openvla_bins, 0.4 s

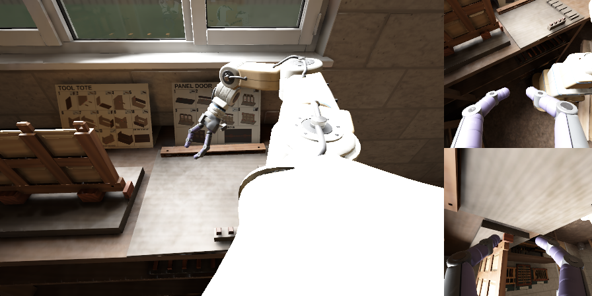R -106 6 674, -54 82 20, 55 52 -65, 57, tips 0 -37 146, 0 37 147. L -424 289 111, 23 20 95, 91 29 -28, 26, tips 0 21 146, 0 -21 147. Base. Head -66 40. Camera 599, 0 -76 -65

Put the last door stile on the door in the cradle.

162 100 201 136 186 156 119 128 128 128 128 128 128 128 128 128 128 128 128 53 128 128 128 128 128 128 128 128 128 128 128
